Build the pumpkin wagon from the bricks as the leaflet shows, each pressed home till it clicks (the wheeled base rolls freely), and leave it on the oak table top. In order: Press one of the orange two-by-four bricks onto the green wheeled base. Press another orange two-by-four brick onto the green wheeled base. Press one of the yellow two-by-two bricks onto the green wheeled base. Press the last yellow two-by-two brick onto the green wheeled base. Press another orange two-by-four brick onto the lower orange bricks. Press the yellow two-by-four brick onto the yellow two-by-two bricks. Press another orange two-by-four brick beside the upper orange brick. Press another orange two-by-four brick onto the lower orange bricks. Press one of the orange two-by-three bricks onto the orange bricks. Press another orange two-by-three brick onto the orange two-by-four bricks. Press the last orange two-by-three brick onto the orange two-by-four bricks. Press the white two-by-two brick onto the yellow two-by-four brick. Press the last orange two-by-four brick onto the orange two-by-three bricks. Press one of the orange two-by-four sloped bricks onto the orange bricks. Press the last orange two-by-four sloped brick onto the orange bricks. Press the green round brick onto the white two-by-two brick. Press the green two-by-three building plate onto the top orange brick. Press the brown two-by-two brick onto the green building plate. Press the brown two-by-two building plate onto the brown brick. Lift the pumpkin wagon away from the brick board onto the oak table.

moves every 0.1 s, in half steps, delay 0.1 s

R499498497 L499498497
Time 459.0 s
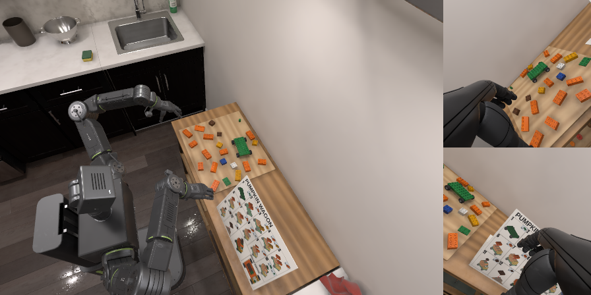C557 R481727345500600500595500531081t513490603i518589604m503590605r489590602l476588586e457673262 L440729449500600500405500469081t513510603i518411604m503410605r489410602l476412586e346705435

R500500489500498500500
R502502475500496500500
R505508450500492500500
R509510426500490500500
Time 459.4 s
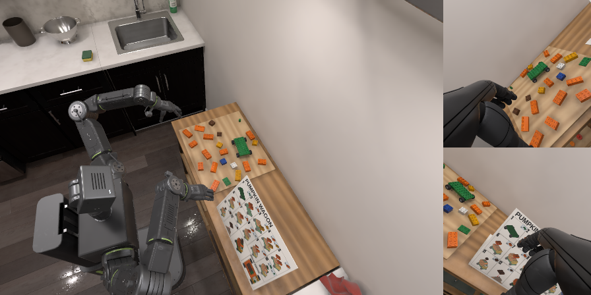C557 R482728342500600500594500533081t513490603i518589604m503590605r489590602l476588586e458674258 L440729449500600500405500469081t513510603i518411604m503410605r489410602l476412586e346705435

R514514402500486500500e502542395
R517518386500482500500e497558376
R519522376500480500500e493576365
R518526371500480500500e488594365
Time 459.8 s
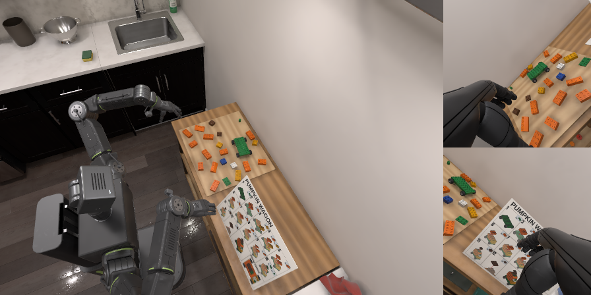C557 R484731324500600500591500542081t513490603i518589604m503590605r489590602l476588586e457683238 L440729449500600500405500469081t513510603i518411604m503410605r489410602l476412586e346705435

R519528369500480500500e481608369
R518530371500480500500
R518534371497480501500
R520538374497480501500
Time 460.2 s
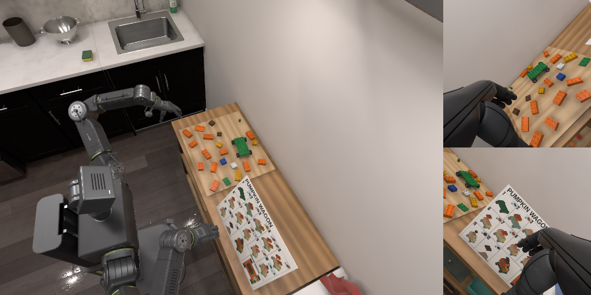C557 R488736303500600501585499552081t513490603i518589604m503590605r489590602l476588586e453704216 L440729449500600500405500469081t513510603i518411604m503410605r489410602l476412586e346705435

R520540374497480501500
R519542376498480499500
R515536396498482499500
R510526424
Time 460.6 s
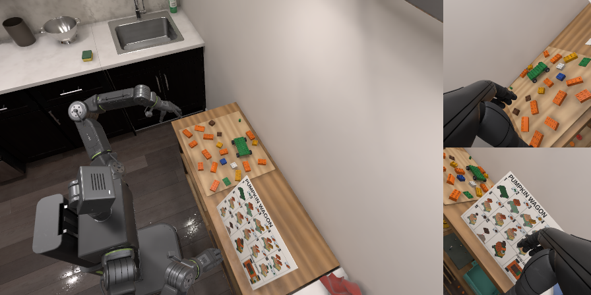C557 R491743282500600501579499562081t513490603i518589604m503590605r489590602l476588586e445729204 L440729448500600500405500469081t513510603i518411604m503410605r489410602l476412586e346705435

R505516450497494501500e473540487 Le501500498
R504510465497496501500e478520491
R504510469497496501500e478512491
R504510469498496499500e477514493
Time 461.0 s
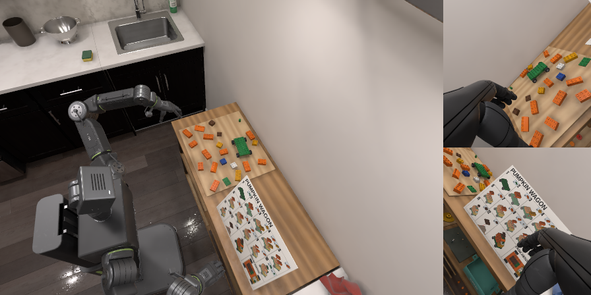C557 R492745275500600501576500565081t513490603i518589604m503590605r489590602l476588586e441735202 L440729449500600500405500469081t513510603i518411604m503410605r489410602l476412586e346705435

R504510469498496499500e479514493
R502510468500496500500e478514491
R504512465500494500500e474512489
R504512463500494500500e473516493
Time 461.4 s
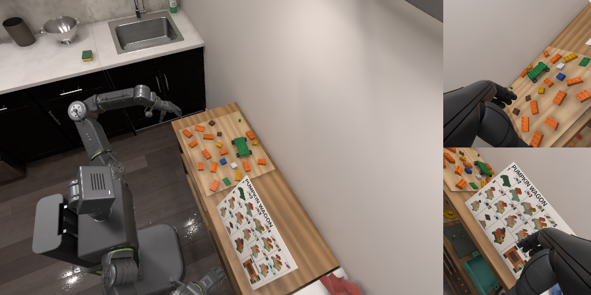C557 R493747270500600500574500567081t513490603i518589604m503590605r489590602l476588586e437738201 L440729448500600500405500469081t513510603i518411604m503410605r489410602l476412586e346705435

R503510471
R501504483
hold
hold
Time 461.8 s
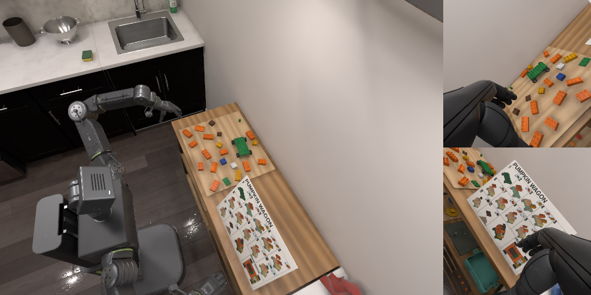C557 R494748266500600500573500568081t513490603i518589604m503590605r489590602l476588586e434739200 L440729448500600500405500469081t513510603i518411604m503410605r489410602l476412586e346705435

hold
hold
hold
R496498498 L496498498
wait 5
Li501500500r500507501l500501501
Lm501500500r500532497l501517506
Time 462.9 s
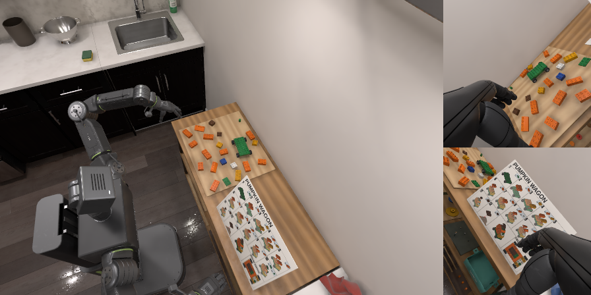C557 R493748266500600500573500568081t513490603i518589604m503590605r489590602l476588586e434739200 L440729448500600500405500469081t513510603i518411604m503410605r489410602l476412586e346705435

Li502500500m502500500r501553476l505544499
Lr502548460l506553476
Lr502526458l504537460
Lr501506474
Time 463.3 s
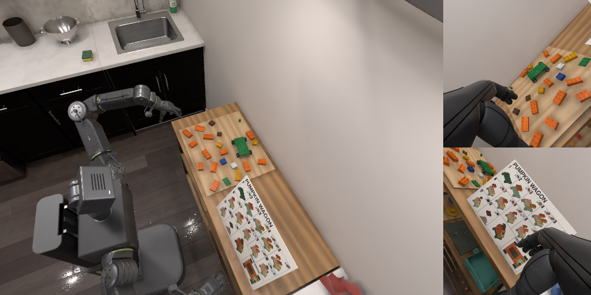C557 R493748266500600500573500568081t513490603i518589604m503590605r489590602l476588586e434739200 L440729448500600500405500469081t513510603i520411604m505410605r491465574l482463577e346705435

Lr500500492l500500484
Lr500499496l501500495
B501503498
Lr500500498l500500498 B503511490
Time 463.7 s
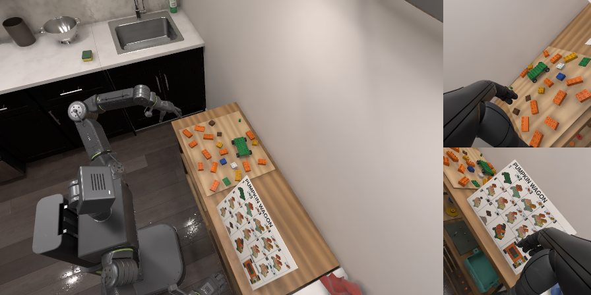C557 R493748266500600500573500568081t513490603i518589604m503590605r489590602l476588586e434739200 L440729448500600500405500469081t513511603i520411604m505410605r491466557l482467551e346705435

L497500501l500500499 B506522480
B510534470
B514545461
B517553453
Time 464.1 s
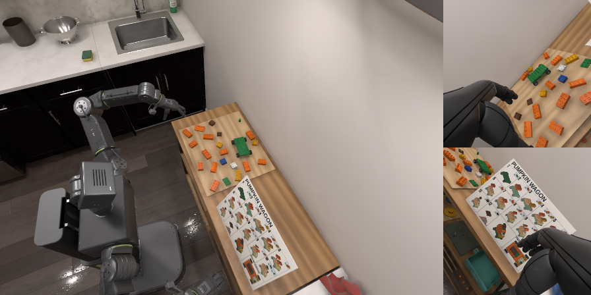C557 R489748269500600500578500563081t513490603i518589604m503590605r489590602l476588586e424739210 L448729454500600500403500476081t513511603i520411604m505410605r491467556l482467550e355705452

B519558448
B520561445
B520563444
B520561446
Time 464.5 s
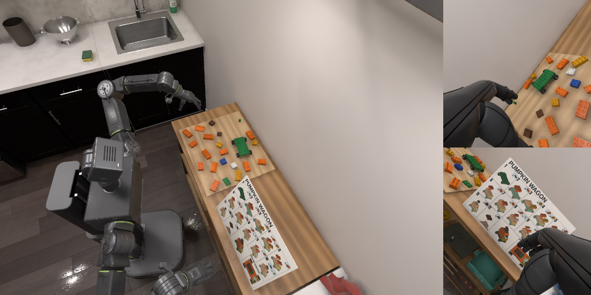C557 R481748280500600500586500550081t513490603i518589604m503590605r489590602l476588586e407739231 L469729470500600500400500491081t513511603i520411604m505410605r491467556l482467550e378705481

B519557449
B516551455
B513542462
B510532472
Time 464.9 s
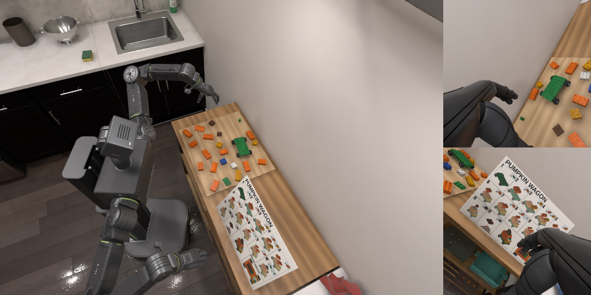C557 R476748292500600500593500537081t513490603i518589604m503590605r489590602l476588586e395739252 L491730481500600500400500505081t513511603i520411604m505410605r491467556l482467550e400705503

B506521482
B502509492
hold
hold
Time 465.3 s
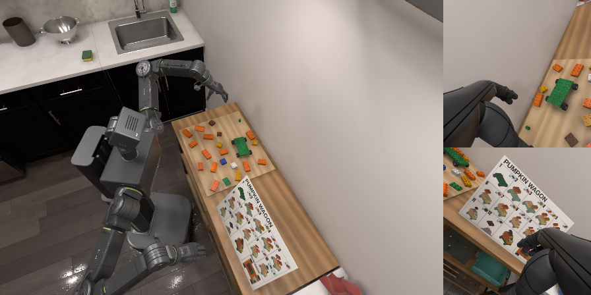C557 R474748295500600500594500533081t513490603i518589604m503590605r489590602l476588586e393740257 L498729483500600500400500510081t513511603i520411604m505410605r491467556l482467550e406705508

hold
hold
hold
hold
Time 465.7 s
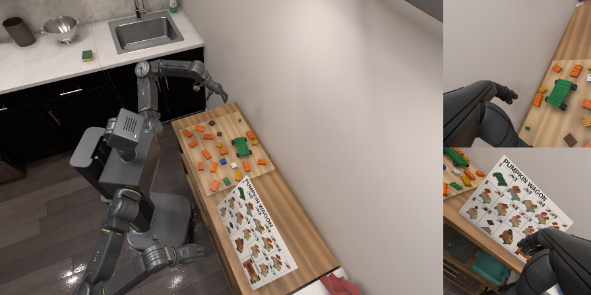C557 R474748294500600500594500533081t513490603i518589604m503590605r489590602l476588586e393739257 L497729482500600500400500510081t513511603i520411604m505410605r491467556l482467550e406705508

hold
hold
L498504490500506500500t500495501i500506501m500505500
L498512480500512500500
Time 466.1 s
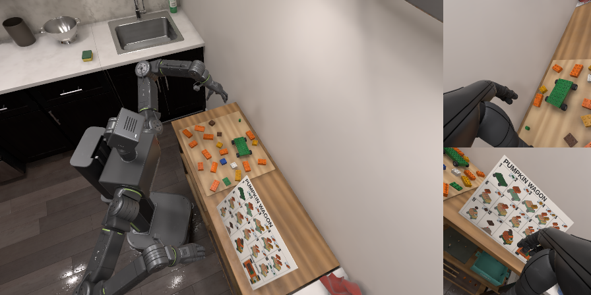C557 R474748294500600500594500533081t513490603i518589604m503590605r489590602l476588586e393739257 L497729482500600500400500510081t513511603i520411604m505411605r491467556l482467550e406705508

L497522462500522500500t500496501m500505500
L499532448500530500500t500495501i500502500m500501500
L499538436500538500500t500499500i500499500m500502500
L499544426500544500500i500499500m500501500
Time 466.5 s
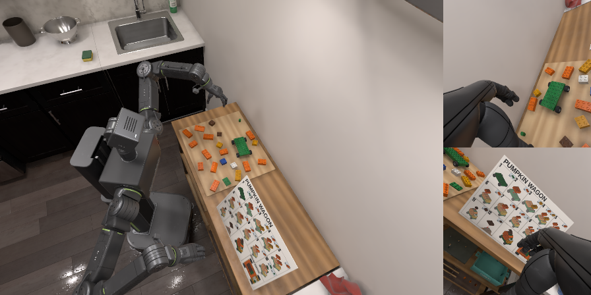C557 R474748294500600500594500533081t513490603i518589604m503590605r489590602l476588586e393739257 L497733476500600500403500523075t513504605i520418605m505416605r491467556l482467550e409709509

L498548422498548500500
L498550420498548500500
L498550420498548500500
L498548418498548500500e562552511
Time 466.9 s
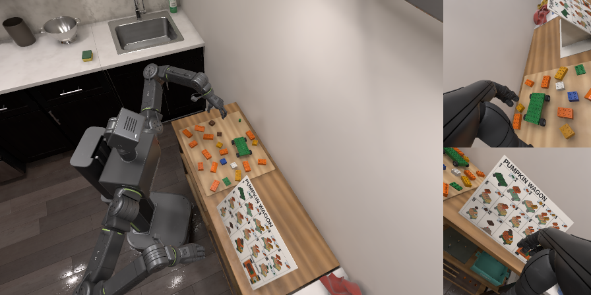C557 R474748294500600500594500533081t513490603i518589604m503590605r489590602l476588586e393739257 L497741463500600500413499549076t513505604i520416605m505416605r491467556l482467550e417716512

L498550420498548500500e562548507
L498552422500548500500e552514499
L498552422498548498500e542472487
L498552420498548498500e542444479
